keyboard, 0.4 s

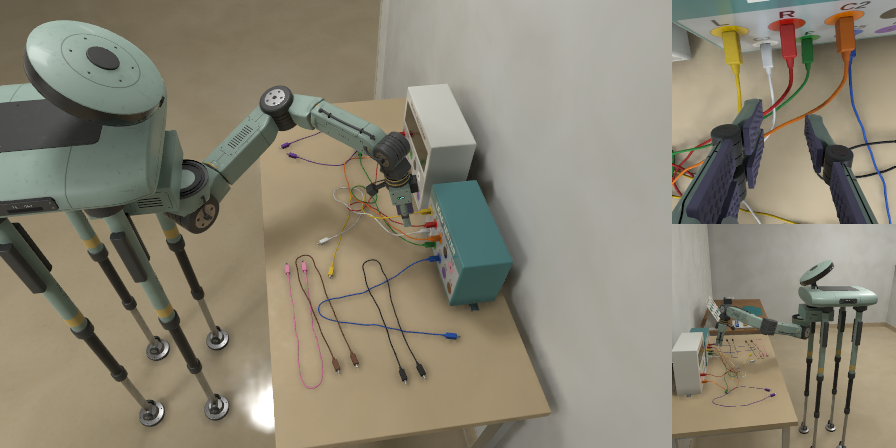R 195 1031 890, 25 97 1, 2 0 -100, 34. Base. Camera 1175, 0 77 64, 100 0 0

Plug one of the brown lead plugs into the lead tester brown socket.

> a55 f7 s84 e16
